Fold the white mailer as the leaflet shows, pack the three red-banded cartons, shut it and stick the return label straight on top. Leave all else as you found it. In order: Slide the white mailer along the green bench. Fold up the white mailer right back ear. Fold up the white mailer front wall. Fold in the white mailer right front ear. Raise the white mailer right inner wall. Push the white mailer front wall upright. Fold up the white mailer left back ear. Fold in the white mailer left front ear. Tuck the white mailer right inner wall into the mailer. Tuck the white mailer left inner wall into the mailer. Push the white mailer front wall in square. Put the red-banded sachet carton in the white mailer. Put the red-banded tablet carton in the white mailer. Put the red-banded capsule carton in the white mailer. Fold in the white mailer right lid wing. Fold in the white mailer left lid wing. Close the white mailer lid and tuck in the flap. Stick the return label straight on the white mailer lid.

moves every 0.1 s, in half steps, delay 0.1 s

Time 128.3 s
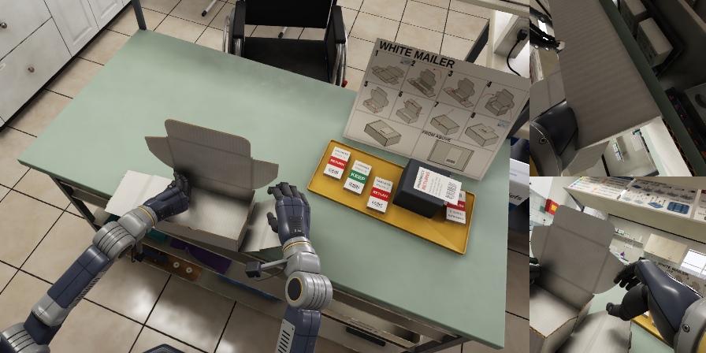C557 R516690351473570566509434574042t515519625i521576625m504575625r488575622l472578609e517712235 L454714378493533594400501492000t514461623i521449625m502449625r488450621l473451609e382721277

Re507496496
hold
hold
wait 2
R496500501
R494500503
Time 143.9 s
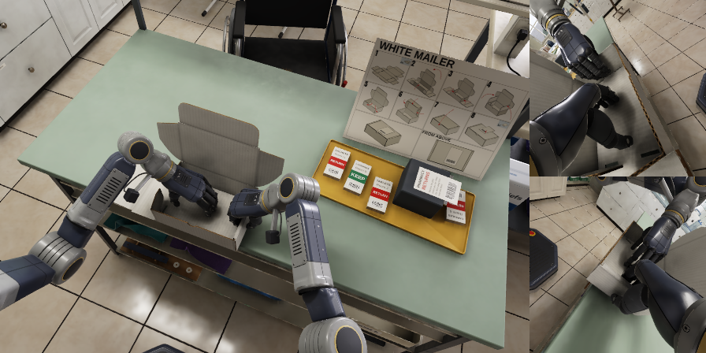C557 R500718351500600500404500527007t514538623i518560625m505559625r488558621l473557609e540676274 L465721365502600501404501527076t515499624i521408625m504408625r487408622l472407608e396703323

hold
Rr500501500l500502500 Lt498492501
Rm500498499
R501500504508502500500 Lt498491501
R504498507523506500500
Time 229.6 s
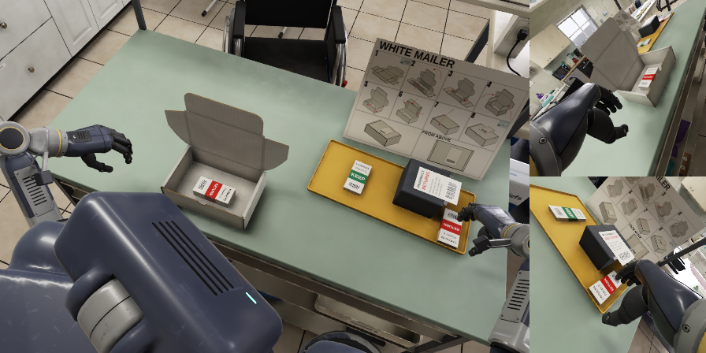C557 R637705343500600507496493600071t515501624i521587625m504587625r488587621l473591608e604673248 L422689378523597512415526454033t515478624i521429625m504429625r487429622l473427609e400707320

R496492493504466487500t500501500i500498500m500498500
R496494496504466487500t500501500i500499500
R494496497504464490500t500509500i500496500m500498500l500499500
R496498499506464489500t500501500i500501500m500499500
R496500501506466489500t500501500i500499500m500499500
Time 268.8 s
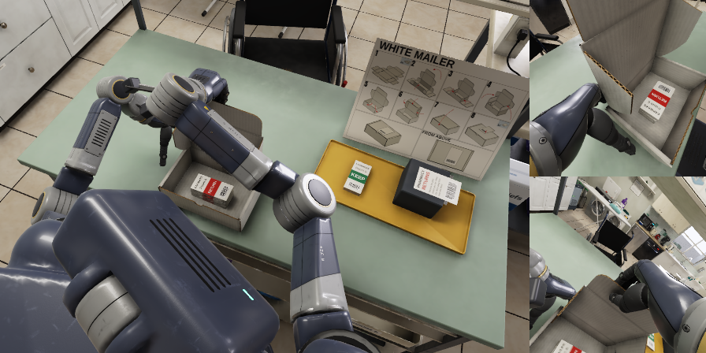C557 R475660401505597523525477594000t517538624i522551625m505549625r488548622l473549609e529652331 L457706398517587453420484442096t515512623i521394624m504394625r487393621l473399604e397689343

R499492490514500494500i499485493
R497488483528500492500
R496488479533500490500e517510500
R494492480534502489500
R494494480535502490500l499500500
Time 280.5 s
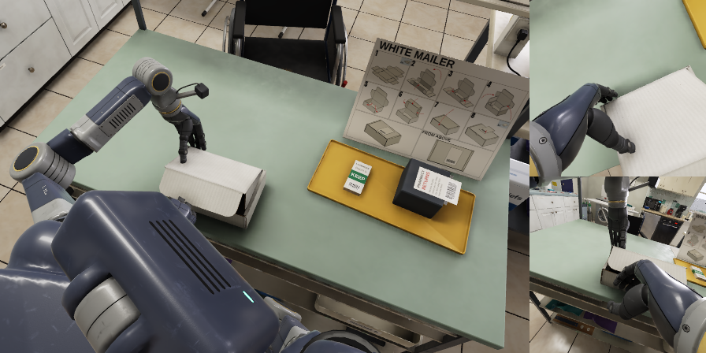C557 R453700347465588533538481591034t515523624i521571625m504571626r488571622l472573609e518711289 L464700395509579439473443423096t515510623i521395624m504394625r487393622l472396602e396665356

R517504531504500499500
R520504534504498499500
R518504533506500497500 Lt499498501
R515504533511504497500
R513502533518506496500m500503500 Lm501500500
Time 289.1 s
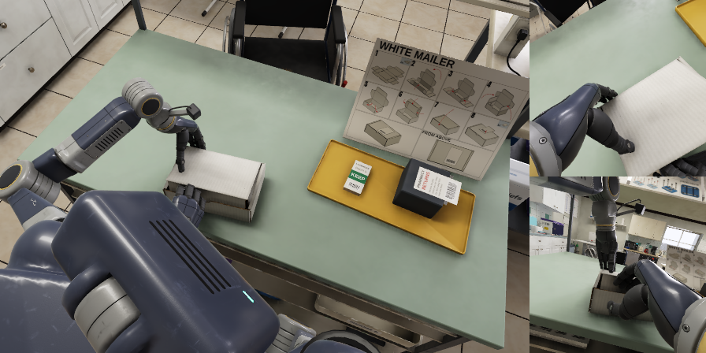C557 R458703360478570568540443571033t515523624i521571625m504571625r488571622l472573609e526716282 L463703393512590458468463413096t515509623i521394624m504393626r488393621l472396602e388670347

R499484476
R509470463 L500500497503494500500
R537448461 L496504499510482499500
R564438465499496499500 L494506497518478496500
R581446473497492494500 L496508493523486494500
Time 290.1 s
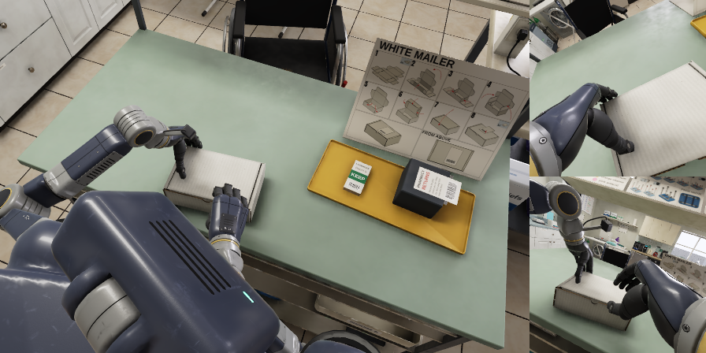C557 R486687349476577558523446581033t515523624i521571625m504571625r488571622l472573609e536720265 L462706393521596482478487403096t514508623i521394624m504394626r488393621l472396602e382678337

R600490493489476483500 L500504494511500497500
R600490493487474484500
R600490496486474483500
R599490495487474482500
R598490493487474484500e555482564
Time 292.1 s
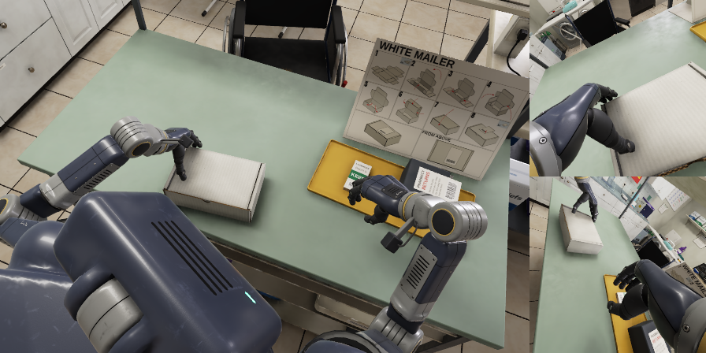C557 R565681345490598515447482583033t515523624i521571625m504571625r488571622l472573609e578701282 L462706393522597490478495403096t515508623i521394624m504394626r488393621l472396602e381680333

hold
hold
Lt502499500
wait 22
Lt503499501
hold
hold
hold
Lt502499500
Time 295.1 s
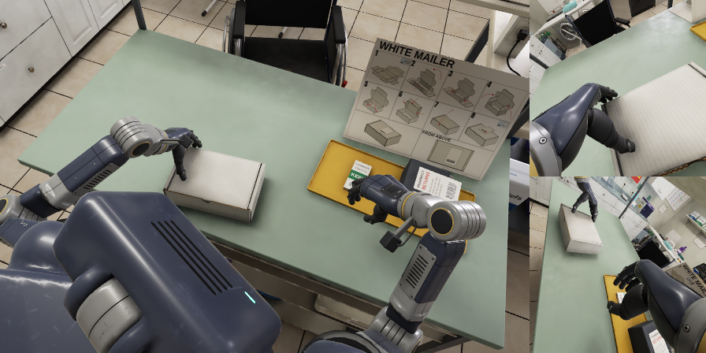C557 R565681345490598515447482583033t515523624i521571625m504571625r488571622l472573609e577701282 L462706393522597490478495403096t516509623i521394624m504394626r488393621l472396602e381680333

hold
hold
R500500497
hold
hold
hold
hold
Lt501498501
hold
hold
hold
Lt501499500
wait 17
Lt500498501
hold
hold
hold
Lt501499500
hold
hold
hold
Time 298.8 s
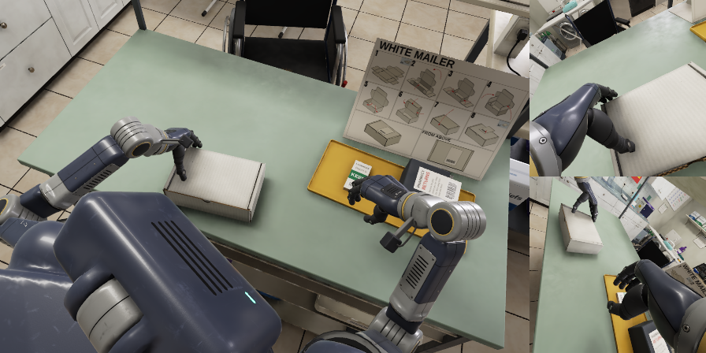C557 R565681345490598515447482583033t515523624i521571625m504571625r488571622l472573609e577701282 L462706393522597490478495403096t516509623i521394624m504394626r488393621l472396602e381680333

hold
hold
hold
hold
hold
hold
hold
hold
hold
hold
hold
hold
Lt500498501
hold
hold
Lt500499500
hold
hold
hold
hold
hold
hold
hold
hold
Lt501499500
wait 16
R506498494508510503500t500503500i500498500r500499500l500499500e497512477 L496466501
R513500490518522507500t501508499i500496499m500499500e489526455 L489424506
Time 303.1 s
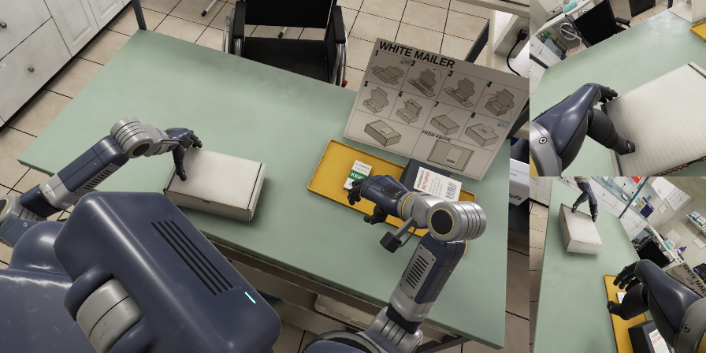C557 R565681345490598515447482583033t515523624i521571625m504571625r488571622l472573609e577701282 L462706393522597490478495403096t516509623i521394624m504394626r488393621l472396602e381680333

R516500485521526510500t500503500i500498500 L482402513t499502501
R514500486521526510500t500498500i500501500 L480408514501502499500t499492502i500507501m500504499r500505500l500503502
R514500489521524510500 L496442504506516500500t499490501i500508501m500505499r500506500e496468513
R513502490520522509500 L513478490508530500500t500493501i500507501m500505500r500506500l500504502e499492501
R509502492511514503500 L521492482511534500500t500497500i500505500m500506500r500506500l500504502e500506497
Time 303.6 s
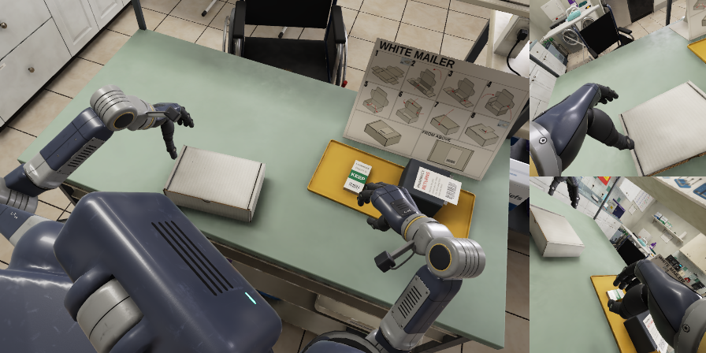C557 R569681343488593535468463587030t515525624i521569625m504570625r488570622l472572609e570710271 L459685395522597491473497404088t515502625i521401625m504397625r488398621l472398604e379669338

R503500494504506501500 L523494480511536500500t500496500i500505500m500506501r500506500e503512497
L523494480511536500500t500497500i500504500m500505500r499506500l500501500e504510499
L523494480511536500500t500497500i500504500m500505500r499506500l500501500e503508500
L521494479511536500500t500497500i500505500m500505500r500506500l500499500e504508501
L521494482511534500500m500505500r500506500l500506503e506508503
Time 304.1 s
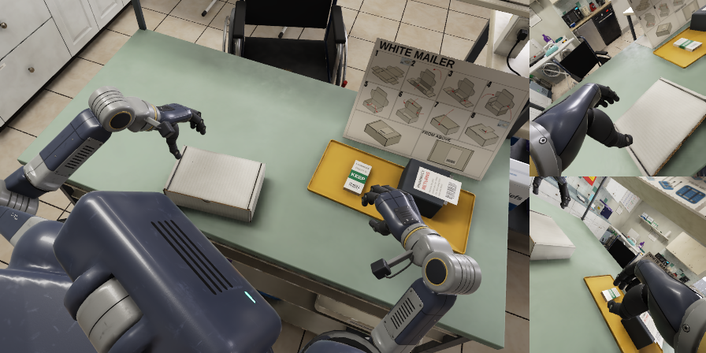C557 R570681343489590541475457587031t515524624i521570625m504570625r488570622l472572609e566713269 L465684391519598495442506419075t515497625i521408626m504405625r487407621l472402605e379671337

L521494482511534500500t500497500i500504500m500505500r500506500l500515504e507506504
L520494480511536500500t500497500i500505500m500505500r500506500l500502501
L521494479511536500500t500497500m500505500r500505500l500502501
L523494480511536500500t500497500i500505500m500505500r500505500l500506500
L521494482510534501500t500497500i500505500m500505500r500505500l501507501
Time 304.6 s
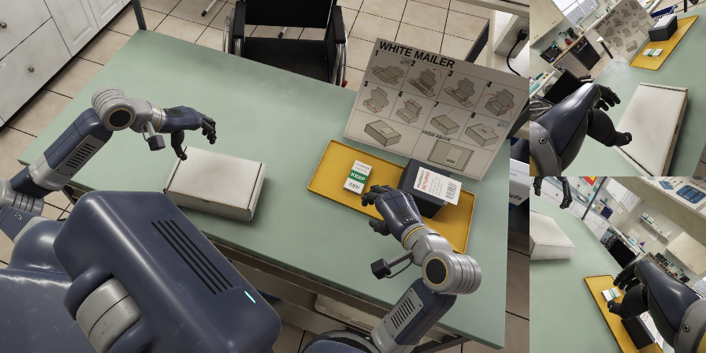C557 R570681343488590541475457587031t515524624i521570625m504570625r488570622l472572609e566713269 L471682386517599499418514444063t515493625i521416625m504414625r487416621l472408608e381673339

L521494482510534501500t500497500i500505500m500505500r500505500l500504500
L521494479511536500500t500496500i500505500m500505500r500505500l500504500
L520494480510534499500i500505500m500505500r500505500e511498514
L511496489506520500500t500496500i500505500m500505500r500505500l500504500
Lt500496500i500505500m500505500r500504500l500504500
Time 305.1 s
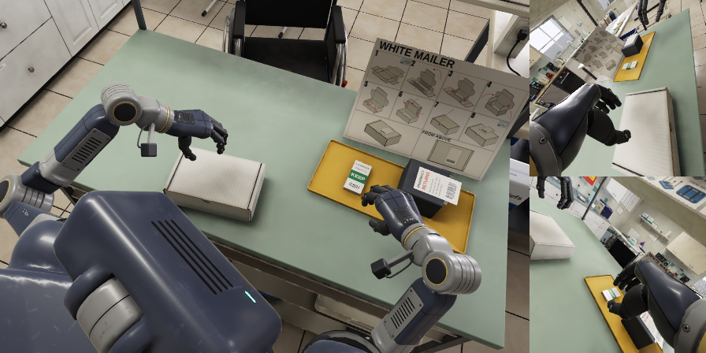C557 R570681343488590541475457587031t515524624i521570625m504570625r488570622l472572609e566713269 L477681381517598504405517476050t515488625i521424626m504421625r487424621l473419609e385674342

L500498497t500496500i500505500m500505500r500504500l500504500
Lt500495500i500505500m500505500r500504500l500504500
Lt500495500i500506500m500505500r500504500l500504500
Lt500494500i500506500m500505500r500504500l500504500 B498495506
Lt500494500i500506500m500505500r500504500l500504500 B496485517
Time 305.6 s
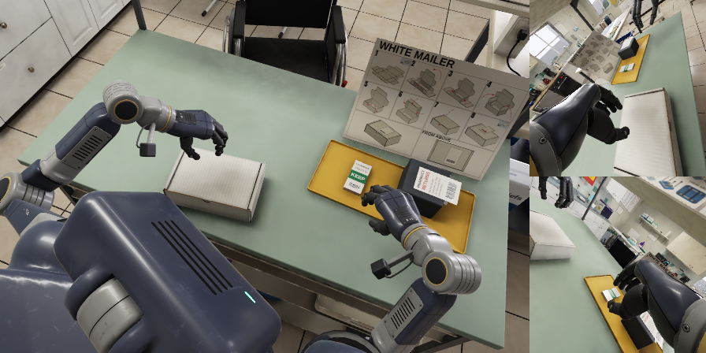C557 R570681343488590541475457587031t515524624i521570625m504570625r488570622l472572609e566713269 L477681381517598504404517478035t515481625i521432626m504430625r487431621l473425609e385673343

Lt500494500i500506500m500505500r500504500l500505500 B493472531
R507500493500500500500 Lt500494500i500506500m500505500r500504500l500505500 B490461542
Lt500494500i500506500m500505500r500504500l500505500 B488453552
Lt500494500i500506500m500505500r500504500l500505500 B487446560
Lt499494500i500506500m500505500r500504500l500505500 B486441566
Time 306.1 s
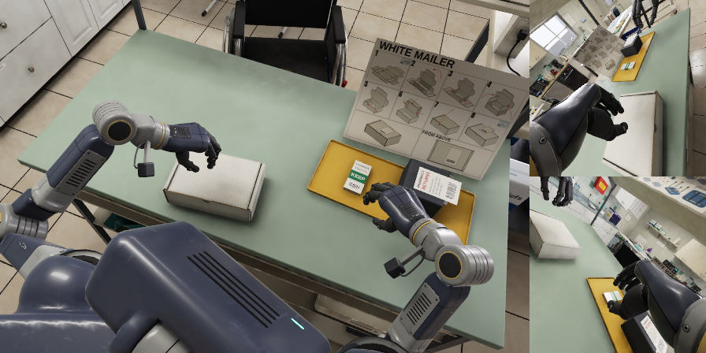C557 R572681344484591539464458583031t515524624i521570625m504570625r488570622l472572609e578713270 L475681370516598506408517466018t516472625i521441626m504438625r487437621l473433609e389673321

Lt499494500i500506500m500505500r500504500l500505500 B485439568
Lt500494500m500505500r500504500l500505500 B486439568
Lt500494500i500503499m500505500r500504500l500506500 B486441565
Lt500494499m500505499r500504500l500506500 B487446560
Lt500494500m500504500r500505500l500506500 B489454552
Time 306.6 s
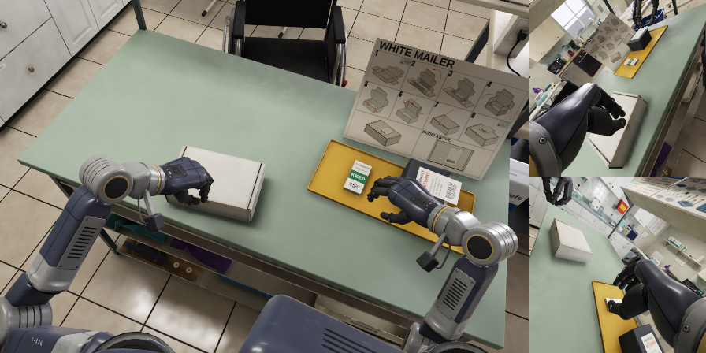C557 R576681347474591534444458571031t515524624i521570625m504570625r488570622l472572609e600712278 L476681348514598510419517443001t515463625i521449626m504445626r487444621l473441609e405673278

Lt500495498i500502499m500501499r500504500 B491463542
Lt501491497i499506498m500501499 B493473530
Lt501491496m500502499 B496485518
Lt501497499i500503499m500501500
Li500503499
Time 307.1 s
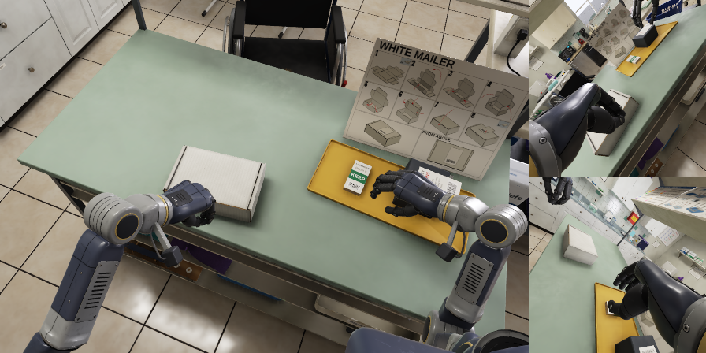C557 R578681350469591529435458563031t515524624i521570625m504570625r488570622l472572609e612712285 L479681337512599512428517432000t515458624i521449626m504449625r487449621l473447609e418673257

hold
hold
hold
hold
hold
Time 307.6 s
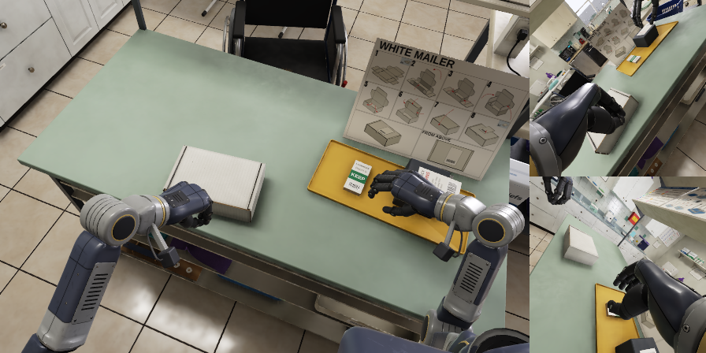C557 R577681350470591529434458562031t515524624i521570625m504570625r488570622l472572609e611712285 L478681336513598512428517432000t515459624i521449626m504449625r487449621l473447609e418673257

hold
R544498507508498506500
R589498513517496511500
R607500515521494516500
R607500517521494516500
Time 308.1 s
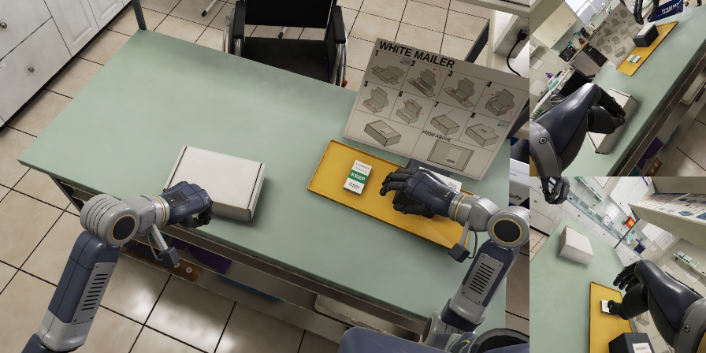C557 R586681352466587535435451559031t515524624i521570625m504570625r488570622l472572609e613713282 L478681336513598512428517432000t515459624i521449626m504449625r487449621l473447609e418673257

R605500517520494514500
R602500517520494514500
R603500519520496514500
R603500519520496514500
R602500517520496514500
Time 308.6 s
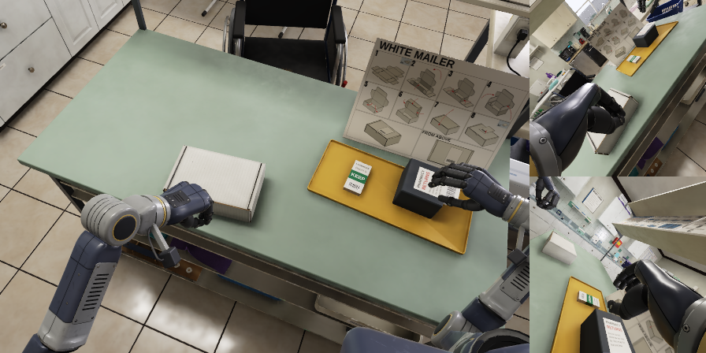C557 R615680358451573548441432544031t515524624i521570625m504570625r488570622l472572609e619710283 L478681336513598512428517432000t515459624i521449626m504449625r487449621l473447609e418673257

R602500517518494513500
R600500519518494513500
R596508517518496513500
R571538514514498511500
R541562510508498506500
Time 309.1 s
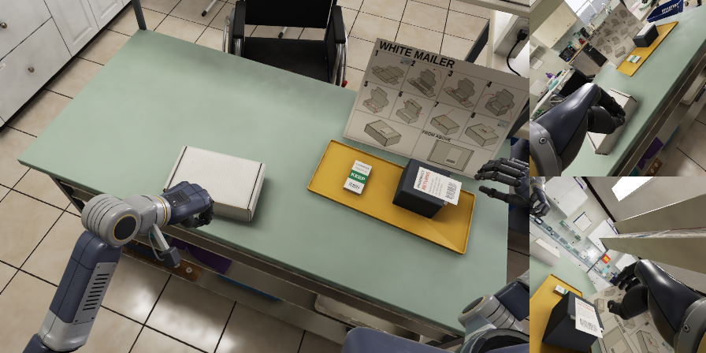C557 R642680364439555557450418526031t515524624i521570625m504570625r488570622l472572609e632699290 L478681336513598512428517432000t515459624i521449626m504449625r487449621l473447609e418673257

R517546506504500501500
R503516500
hold
hold
hold
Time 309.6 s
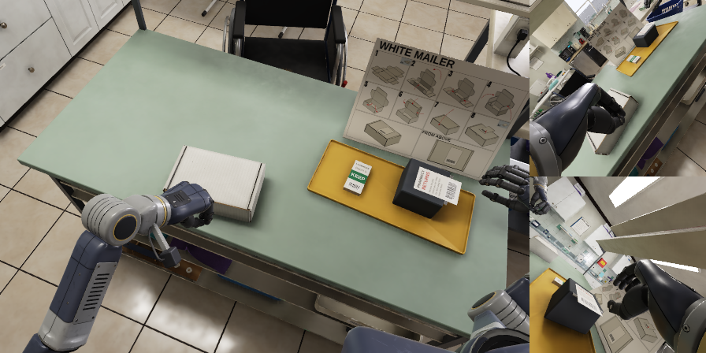C557 R648689366437551559452415523031t515524624i521570625m504570625r488570622l472572609e634697290 L478681336512598512428517432000t515459624i521449626m504449625r487449621l473447609e418673257

hold
R501536496
R501570493
R492568497
R479550504e489514491
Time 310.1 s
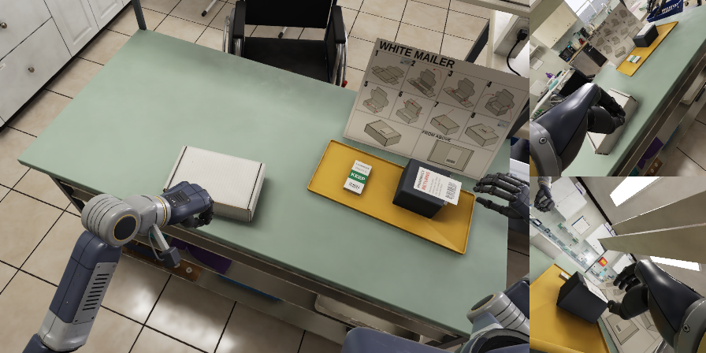C557 R648699366438551559452415523031t515524624i521570625m504570625r488570622l472572609e634698289 L478681336512599512428517432000t515459624i521449626m504449625r487449621l473447609e418673257

R469528511500500500500e486516494
R467510513
R466502514
R469500511
R482498507
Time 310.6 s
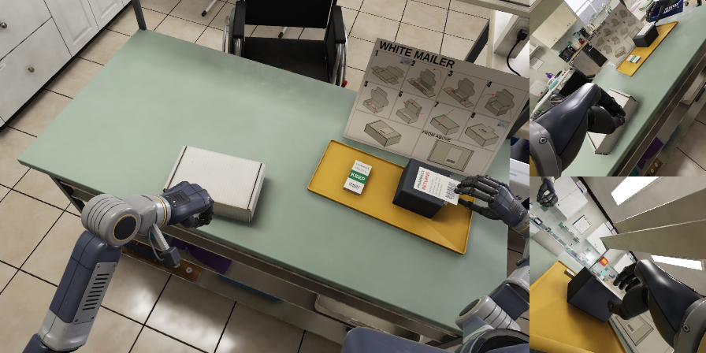C557 R640705369437551559452415523031t515524624i521570625m504570625r488570622l472572609e629702288 L478681336512599512428517432000t515459624i521449626m504449625r487449621l473447609e418673257

hold
hold
Rt500503500i500497500m500497500r500496500l500496500
Rt500504500i500496500m500496500r500495500l500495500
Ri500496500m500496500r500495500l500495500
Rt500503500i500496500m500496500r500495500l500495500
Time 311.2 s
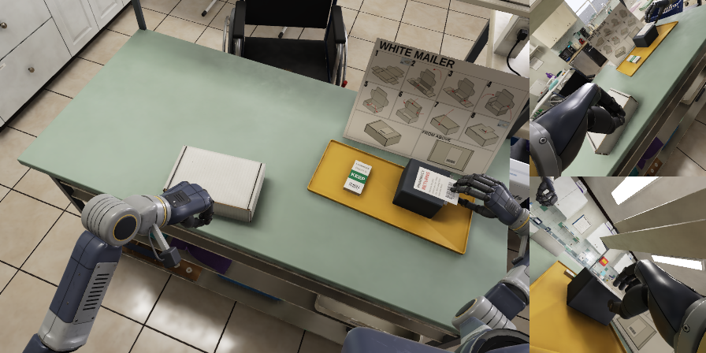C557 R638705370437551559452415523027t515526624i521567625m504567625r488567622l472569609e628703288 L478681336512599512428517432000t515459624i521449626m504449625r487449621l473447609e418673257

Rt500503500i500496500m500496500r500495500l500495500
Rt500503500i500496500m500496500r500495500l500494500
Rt500503500i500495500m500496500r500495500l500494500
Rt500503500i500495500m500496500r500495500l500494500
Rt500504500i500495500m500496500r500495500l500494500
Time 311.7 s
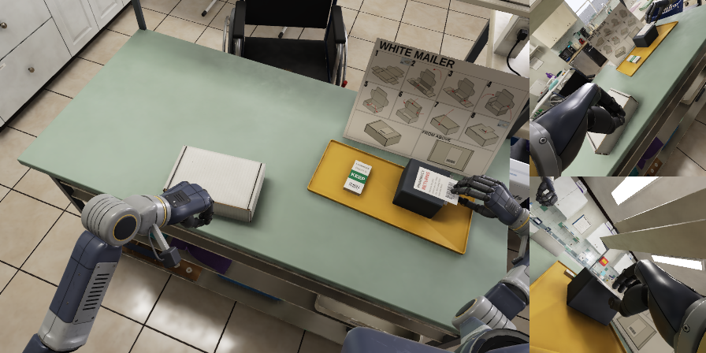C557 R638705370437551559452415523016t515530624i521561625m504561625r488559622l472561609e628703288 L478681336512598512428517432000t515459624i521449626m504449625r487449621l473447609e418673257

Rt500504500i500495500m500496500r500495500l500494500
Rt500504500i500495500m500496500r500495500
Rt500504500i500495500m500496500
Rt499504500i500499500m500495500
Rt499505500m500496500
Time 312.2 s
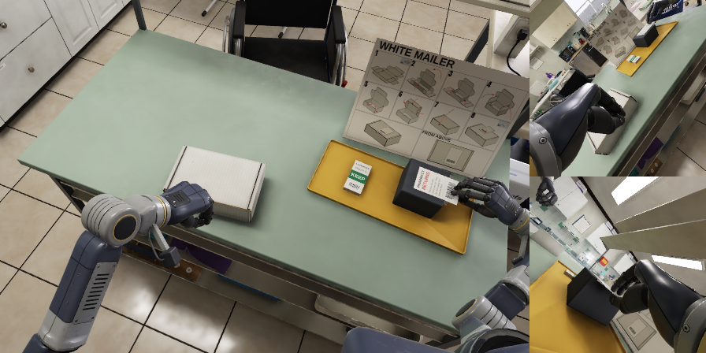C557 R638704370437551559452415523004t516536624i521554626m504555625r488552622l472553609e628703288 L478681336512598512428517432000t515459624i521449626m504449625r487449621l473447609e418673257

R499500499t500507498i500494498m500499499r500497500l500497500
Rt503522491i499484494m500496497
Rt505534481i498477489m501491494
Rt505535479i498475487m501490494
Rt505534480i498474487m501488494r501494497l500499500 Lt500497499
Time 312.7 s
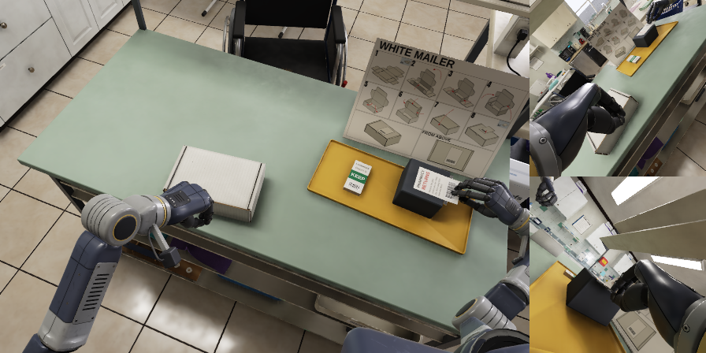C557 R638704370437551559453415522000t516541623i521554626m504553625r487549622l472550609e628703288 L478681336512598512428517432000t515459624i521449626m504449625r487449621l473447609e418673257

Rt504533481r501493496
hold
Rm498487493 Lt501497499
hold
hold
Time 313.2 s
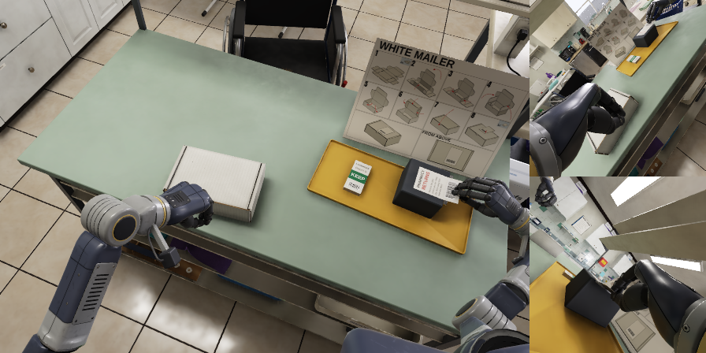C557 R638704370437550560453415522000t515542623i521553626m506553625r487548621l472549609e628703289 L478681336513598512428517432000t514459624i521449626m504449625r487449621l473447609e418673257

Rt505533481m502490495r502495498
R499502499
R493486501496500501500
R486466503496500504500 Lt501496499
R480454506500500506500
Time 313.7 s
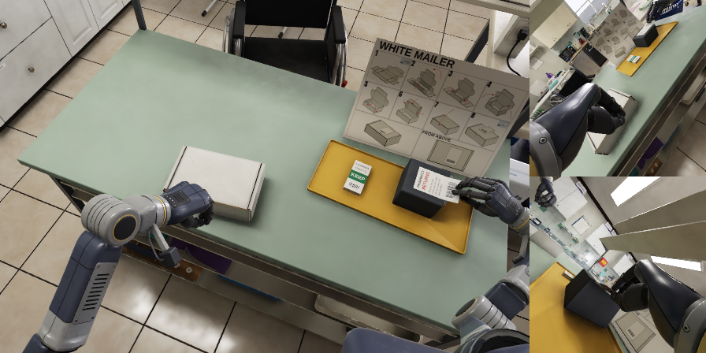C557 R638702370437550559453415522000t516541623i521552626m503551624r488549621l472549609e628703289 L478681336512598512428517432000t515459624i521449626m504449625r487449621l473447609e418673257

R476450510501500507500
R476450510503500506500
R477452508503500506500
R479454507504500507500
R483452506504500507500
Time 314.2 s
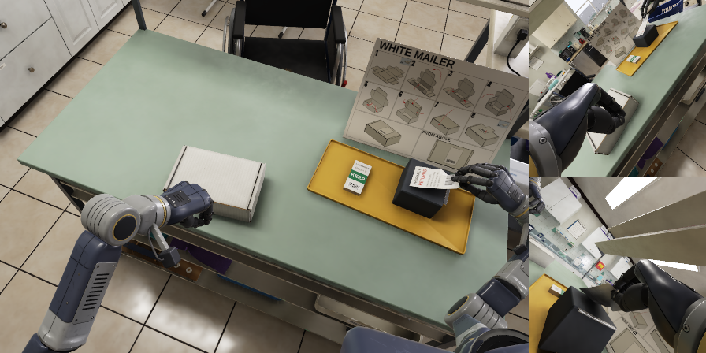C557 R632690373434546560458412522000t516543623i521552626m503551624r489543619l472549609e624704290 L478681336512599512428517432000t515459624i521449626m504449625r487449621l473447609e418673257

R487450504504500507500t504531482m502490494 Lt501497499
R492452503504500507500
R494470500
hold
Lt501496499
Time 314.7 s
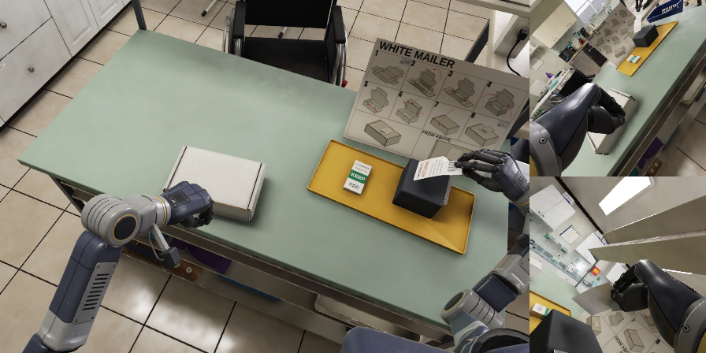C557 R629678374432541561463409519000t516543622i521552626m504551625r489543619l472549609e623704292 L478681336512598512428517432000t515459624i521449626m504449625r487449621l473447609e418673257

hold
R492498497500502500500 L499500504500502500500
R456494493500508500500 L490500535497512503500
R418490488500514500500e441550457 L480502571494524506500t501497499
R398488488500518500500 L476504586493530507500
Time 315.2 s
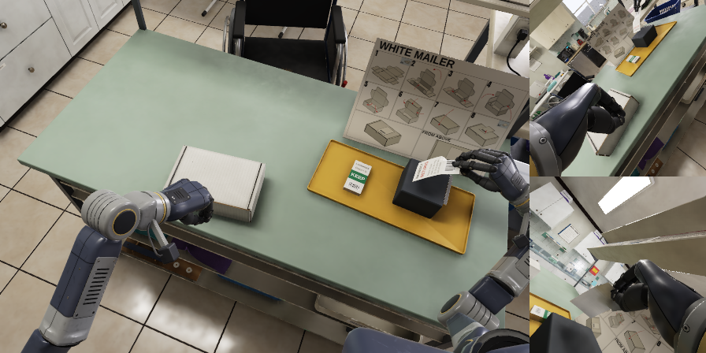C557 R625677374433541563463409520000t516543622i521552626m504551625r489543619l472549609e620706291 L477681340512599511426516435000t515459624i521449626m504449625r487449621l473447609e418672260

R395488485500518500500 L476502586496530507500
R398486483500518500500 L476500586496530507500e535452589
R400486484501518501500 L480502579496528507500
R400486484501518501500 L488500548497516506500
R400488484500518500500t503530483i498475486m501489493
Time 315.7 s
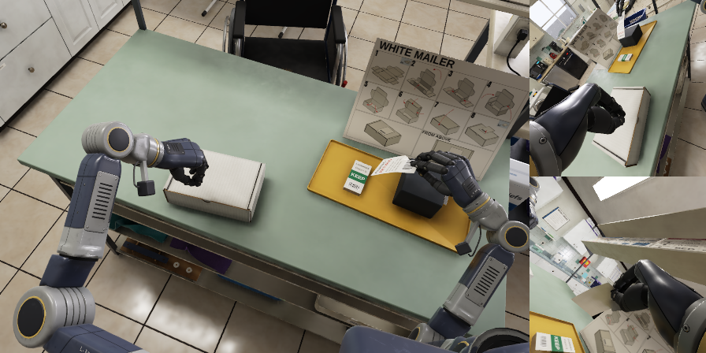C557 R597674371445541573467409527000t516543622i521552626m504552625r489543619l472549609e601718275 L471682363508600501409508458000t515459624i521449626m504449625r487449621l473447609e426660285

R398486483501518499500 L497498497501500501500
R397488484501520499500 Lt501496499
R398492485500522500500
R404496488500522500500
R425498490501518501500 Lt501497499
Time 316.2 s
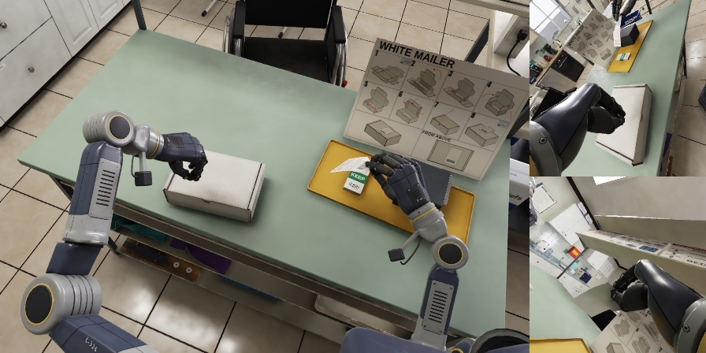C557 R569672367460542582472410533000t516543622i521551625m506552624r489543619l472549609e591721259 L470682365506600501408506460000t515459624i521449626m504449625r487449621l473447609e428659287

R448500490503514500500
R456504493501512499500
R458504494500512500500
R458502494500512500500
R459502493500510500500
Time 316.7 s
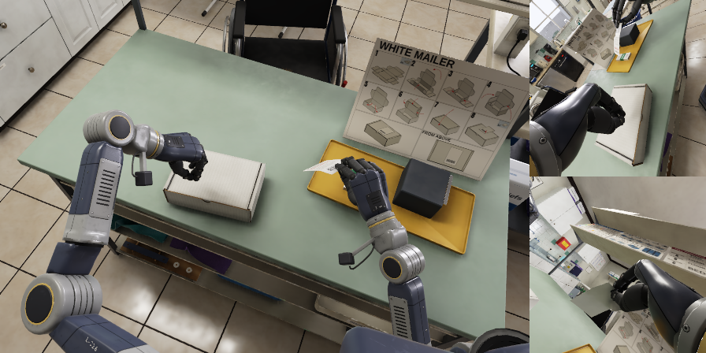C557 R553672366472542587477410536000t516543622i521551625m506552624r489543619l472549609e591721253 L470682365506600501408506460000t515459624i521449626m504449625r487449621l473447609e428659287

R462502493500510500500
R463504494500512500500
R462504496500512500500
R455502494501512499500
R441504491500518500500
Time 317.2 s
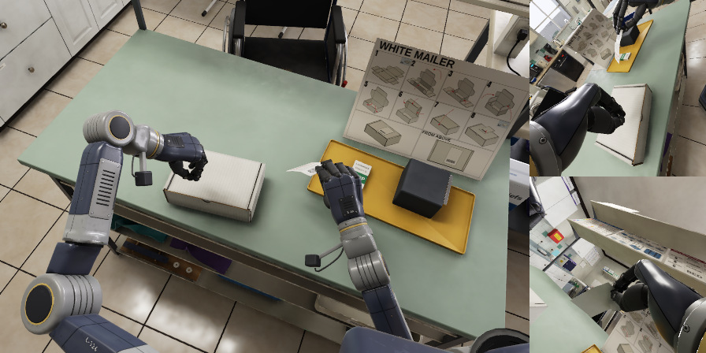C557 R542673364481542589481410539000t516543622i521551625m506552624r489543619l472549609e592721256 L470682365506600501408506460000t515459624i521449626m504449625r487449621l473447609e428659287

R428504490500522500500 Lt501496499
R417502490501524499500
R405504490500526500500t504530484m499488493
R400506487500528500500 Lt501497499
R400506487500528500500
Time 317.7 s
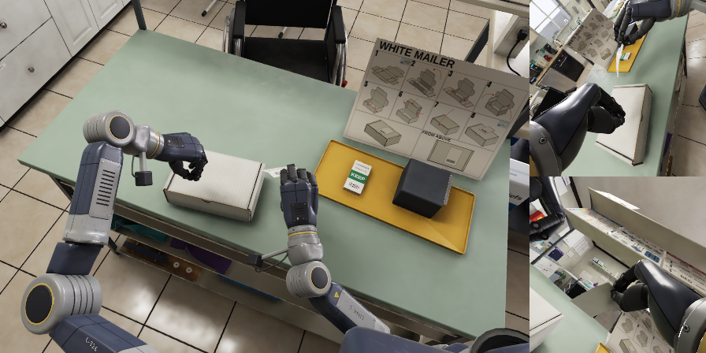C557 R521675362499542591489410542000t516543622i521551625m506552624r489543619l472549609e584719274 L470682365506600501408506460000t515459624i521449626m504449625r487449621l473447609e428659287

R432504488500520500500
R476500493
hold
hold
hold
